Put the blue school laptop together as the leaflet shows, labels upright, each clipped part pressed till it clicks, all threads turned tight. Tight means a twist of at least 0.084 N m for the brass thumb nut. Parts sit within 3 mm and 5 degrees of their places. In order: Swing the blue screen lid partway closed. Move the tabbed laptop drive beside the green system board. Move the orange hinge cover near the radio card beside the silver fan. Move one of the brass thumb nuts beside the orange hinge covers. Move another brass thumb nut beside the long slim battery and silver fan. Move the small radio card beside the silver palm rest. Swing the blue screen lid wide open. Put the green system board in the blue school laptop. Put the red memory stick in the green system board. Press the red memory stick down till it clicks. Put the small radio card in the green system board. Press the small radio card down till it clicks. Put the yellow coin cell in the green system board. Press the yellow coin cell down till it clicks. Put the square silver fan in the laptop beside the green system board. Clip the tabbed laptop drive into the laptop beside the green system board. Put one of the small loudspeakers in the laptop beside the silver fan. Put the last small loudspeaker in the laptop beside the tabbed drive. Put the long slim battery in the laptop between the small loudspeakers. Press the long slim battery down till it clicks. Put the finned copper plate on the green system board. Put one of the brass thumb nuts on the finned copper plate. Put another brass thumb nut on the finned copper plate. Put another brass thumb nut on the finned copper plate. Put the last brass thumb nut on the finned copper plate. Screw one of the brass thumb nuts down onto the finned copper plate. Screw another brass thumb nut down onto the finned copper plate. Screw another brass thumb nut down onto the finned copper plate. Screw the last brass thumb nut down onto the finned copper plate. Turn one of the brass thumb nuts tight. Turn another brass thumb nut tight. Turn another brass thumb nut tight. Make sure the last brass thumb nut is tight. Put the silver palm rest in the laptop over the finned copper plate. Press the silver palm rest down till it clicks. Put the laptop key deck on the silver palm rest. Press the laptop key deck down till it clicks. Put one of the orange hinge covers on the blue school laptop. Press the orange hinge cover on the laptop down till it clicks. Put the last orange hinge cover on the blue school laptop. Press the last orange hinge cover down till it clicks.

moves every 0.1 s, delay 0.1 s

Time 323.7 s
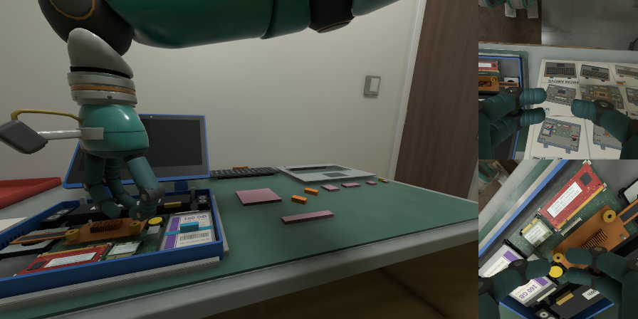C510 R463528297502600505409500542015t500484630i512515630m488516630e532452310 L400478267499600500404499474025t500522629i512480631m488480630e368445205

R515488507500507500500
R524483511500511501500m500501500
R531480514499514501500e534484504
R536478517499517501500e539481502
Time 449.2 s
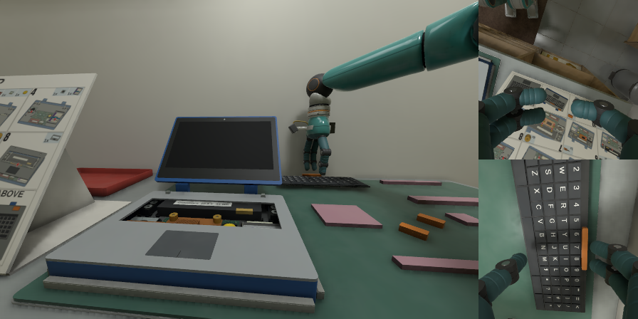C510 R557526364499599488508512599072t500455645i512544646m488544646e595461307 L400478267499600500404499474025t500522629i512480631m488480630e368445205

hold
Rt500503495i500496494m500495494
R500501502501500500500t500508491i500488484m500488484
R501502505503499500500t500511485i500489485m500488485
R501503508504499500500t500511488i500490490m500490490
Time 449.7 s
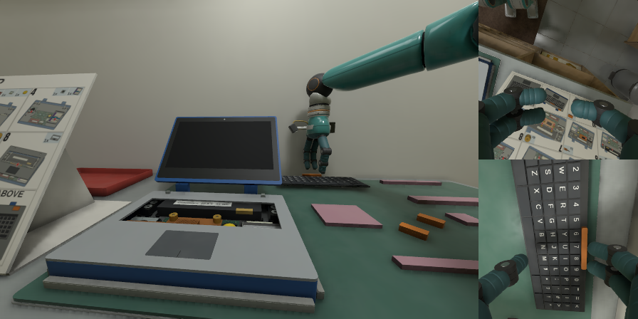C510 R557526365499599489507511599056t500461639i512534636m488534636e596461307 L400478267499600500404499474025t500522629i512480631m488480630e368445205

R501503511504500499500t500508493i500490497m500490497
R501503511505500499500i500488500m500488500
R501503510505500500500t500503499i500489500m500489500
R501503508504500500500t500505500i500495500m500495500
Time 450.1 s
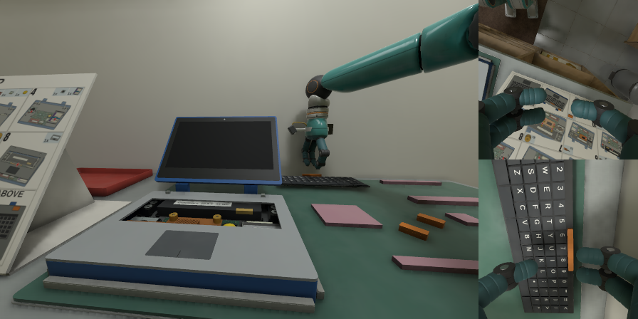C510 R557527369500600496507504600034t500471629i512522631m488522631e595461307 L400478267499600500404499474025t500522629i512480631m488480630e369445205

R501502506503500500500t500508501i500496500m500497500
Rt500505500i500498500
Rt500504500
Rt500504500m500499500
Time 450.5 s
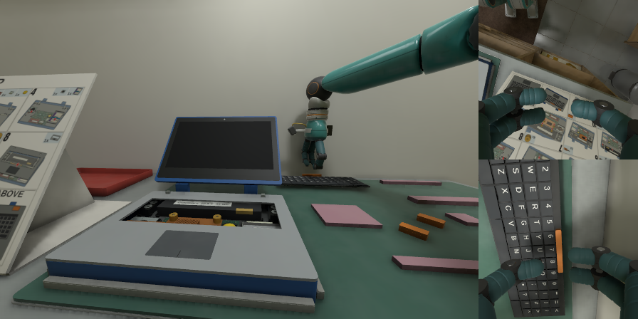C510 R557528371499600500507500600023t500478630i512517631m488518631e595462307 L401478267499600500404499474025t500522629i512480631m488480630e368445205

Rt500501499i500499499m500498499
R500501500t500503500i500500499m500499500
R500503500t500502499i500498499m500498499
R500505501500500499500t500502500i500500501m500501500
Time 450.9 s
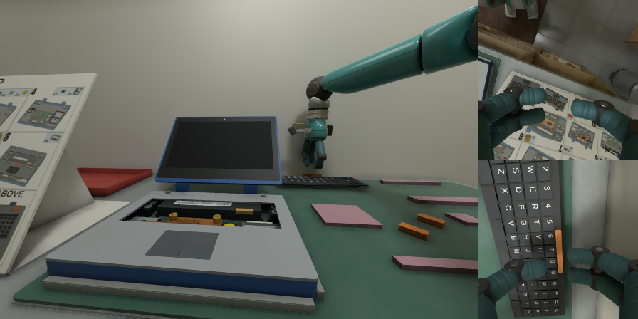C510 R557528371499600500507500600019t500481629i512517630m488516630e595462307 L400478267499600500404499474025t500522629i512480631m488480630e368445205

R500505501m500501500
R500505500
R500505500
R500506501
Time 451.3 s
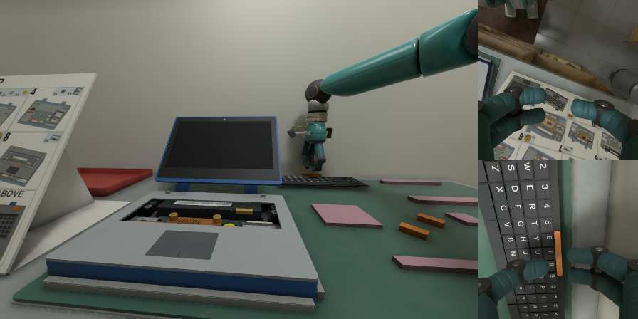C510 R557530372500600500507500600018t500482629i512517631m488517630e595463308 L400478267499600500404499474025t500522629i512480631m488480630e368445205

R500506501
R500505500
R500505500
R500505500
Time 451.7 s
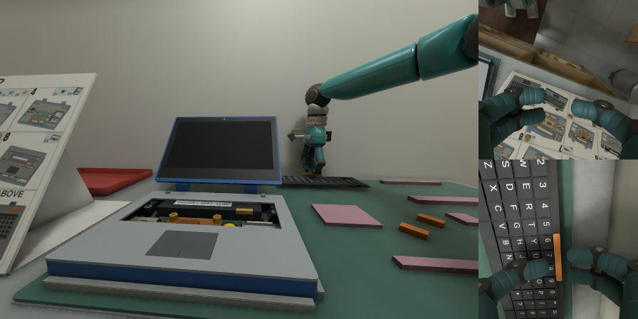C510 R557533372500600500507500600018t500482629i512517631m488517630e594464308 L400478267499600500404499474025t500522629i512480631m488480630e368445205

R500505500
R500505500
R500506500
R500505500
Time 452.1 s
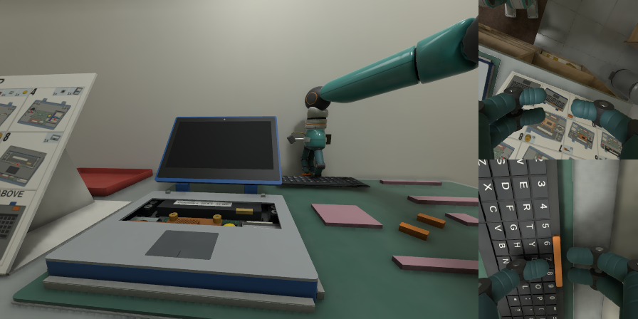C510 R557535372500600500507500600018t500482629i512517631m488517630e594465308 L400478267499600500404499474025t500522629i512480631m488480630e368445205

R500500500
hold
Rt500499501
Rt500499501
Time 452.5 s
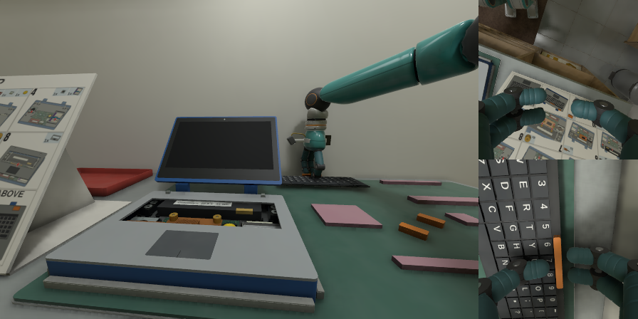C510 R557535372500600500507500600018t500482629i512517631m488517630e594465308 L400478267499600500404499474025t500522629i512480631m488480630e368445205

hold
Rt500499501
Rt500504501i500495499m500496500
Rm500495500
Rt500504500i500495500
Rt500504500i500495500m500495500
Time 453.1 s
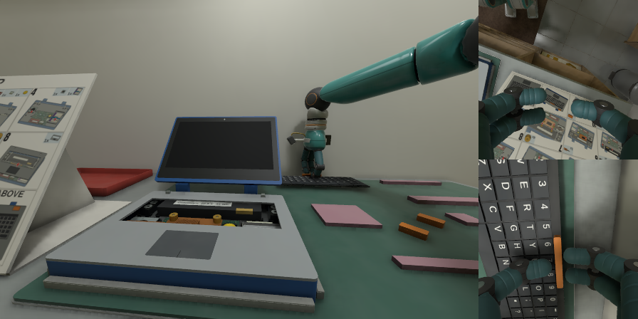C510 R557535372500600500507500600010t500486630i512512630m488513630e594465308 L400478267499600500404499474025t500522629i512480631m488480630e368445205

Ri500495500m500495500
Rt500503500i500495500m500495500
Rt500504500i500501500m500498500
Rt500499500i500499500
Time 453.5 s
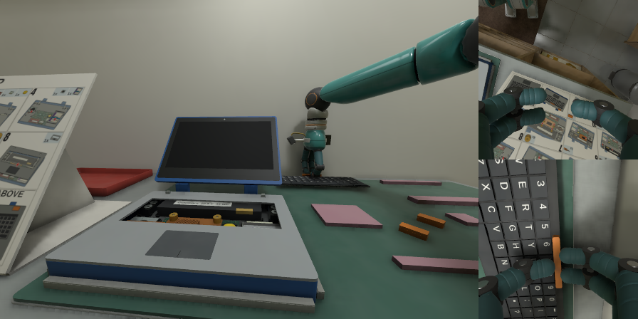C510 R557535372500600500507500600004t500489630i512509631m488509631e594465308 L400478267499600500404499474025t500522629i512480631m488480630e368445205

Rt500504496i500494496m500495497
Rt500509493i500489494m500490494
Rt500514490i500487492m500488492
Rt500513491m500489493
Rt500514491m500488493
hold
Ri500487493
hold
R497500501 B500500498
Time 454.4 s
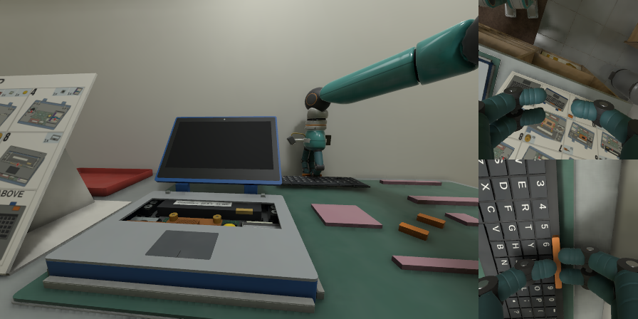C510 R557535372500600500507500600002t500490629i512508630m488508630e594465308 L400478267499600500404499474025t500522629i512480631m488480630e368445205

R492500502500499500500 B500500494
R487500504500498500500 B500500490
R483500505500497500500 B500500487
R480500505500497500500 B500500485
